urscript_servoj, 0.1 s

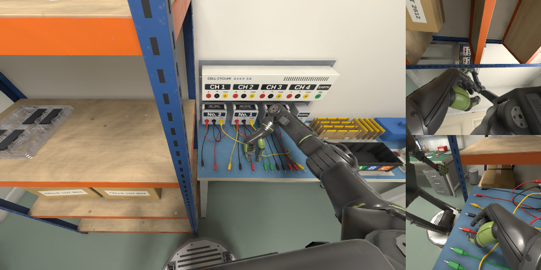R joints 51 35 -46 44 96 -107 -62, 426 -288 35, -64 5 -76, 16 98 -8, 7, tips 14 31 124, 15 63 125, 7 44 74, -10 40 66, -21 39 59. L joints -45 13 12 76 145 -104 -17, 70 212 48, -6 -75 66, -96 22 15, 10, tips 15 -34 125, 21 -59 126, 4 -59 126, -13 -60 122, -28 -62 109. Torso joints 444. Base. Head -9 49. Camera 97 -13 610, 65 -10 -75, -15 -99 0
servoj([0.8913, 0.6026, -0.7947, 0.7740, 1.6777, -1.8709, -1.0821]) # right
rq_move(237) # right
set_thumb([0.014, 0.031, 0.124]) # right
set_index([0.015, 0.063, 0.125]) # right
set_middle([0.007, 0.044, 0.074]) # right
set_ring([-0.010, 0.040, 0.066]) # right
set_little([-0.021, 0.039, 0.059]) # right
servoj([-0.7809, 0.2198, 0.2158, 1.3269, 2.5249, -1.8237, -0.3015]) # left
rq_move(228) # left
set_thumb([0.015, -0.034, 0.125]) # left
set_index([0.021, -0.059, 0.126]) # left
set_middle([0.004, -0.059, 0.126]) # left
set_ring([-0.013, -0.060, 0.122]) # left
set_little([-0.028, -0.062, 0.109]) # left
set_torso([0.444])
set_base([0.000, 0.000, 0.0000])
set_head([-0.1493, 0.8485])

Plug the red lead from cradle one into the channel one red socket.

servoj([0.8683, 0.6161, -0.7878, 0.8120, 1.6830, -1.8607, -1.0660]) # right
set_thumb([0.015, 0.031, 0.124]) # right
rq_move(229) # left
set_little([-0.028, -0.061, 0.109]) # left
set_base([0.000, 0.000, 0.0001])
